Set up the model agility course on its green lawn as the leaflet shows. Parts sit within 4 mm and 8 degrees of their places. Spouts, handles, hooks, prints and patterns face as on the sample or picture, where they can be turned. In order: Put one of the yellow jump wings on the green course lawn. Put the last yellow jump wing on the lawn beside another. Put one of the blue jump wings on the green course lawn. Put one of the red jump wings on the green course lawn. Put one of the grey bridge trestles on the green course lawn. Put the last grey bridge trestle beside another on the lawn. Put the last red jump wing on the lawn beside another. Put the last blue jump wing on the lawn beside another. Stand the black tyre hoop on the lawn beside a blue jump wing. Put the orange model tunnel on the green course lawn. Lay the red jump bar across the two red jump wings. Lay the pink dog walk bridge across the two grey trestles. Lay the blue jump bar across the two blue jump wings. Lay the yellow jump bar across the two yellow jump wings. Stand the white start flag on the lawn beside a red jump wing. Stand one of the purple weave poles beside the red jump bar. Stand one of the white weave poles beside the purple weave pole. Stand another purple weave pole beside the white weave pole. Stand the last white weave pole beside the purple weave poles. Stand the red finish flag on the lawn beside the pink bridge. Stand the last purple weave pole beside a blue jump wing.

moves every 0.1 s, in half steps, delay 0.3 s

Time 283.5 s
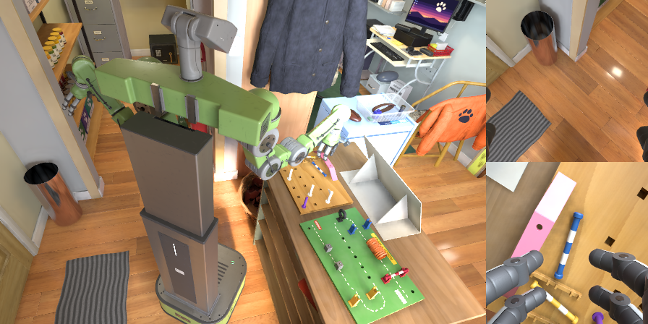C545 R621743513500600500430500429038t518472647i518527646m482527646r482473646e562697465 L326697534459587528557500582126t518574647i518426647m482426647r482574647e402693487

R521522524500536498500
R521524524502536498500
R521526522502536498500
R516534517502528498500
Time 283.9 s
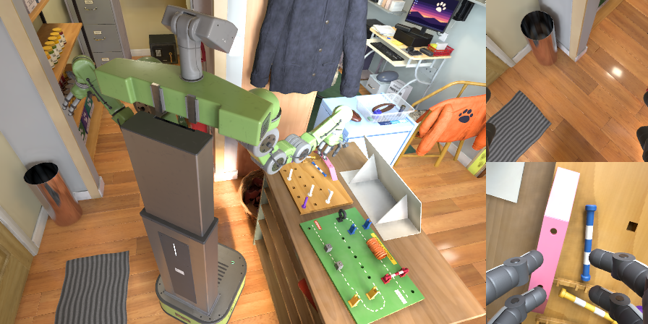C545 R626748519500600499413500450038t518472647i518527646m482527646r482473646e567696469 L326697534459587528557500582126t518574647i518426647m482426647r482574647e402693487

R511536510502518500500
R504524503500510500500
R500508500
hold
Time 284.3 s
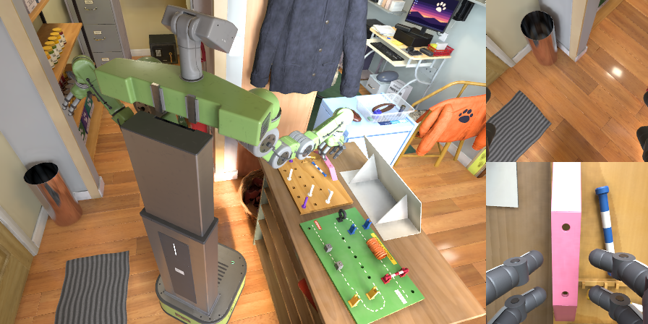C545 R629754523500600500404500471038t518472647i518527646m482527646r482473646e571694473 L326697534459587528557500582126t518574647i518426647m482426647r482574647e402693487

R498498498
hold
hold
R501498496
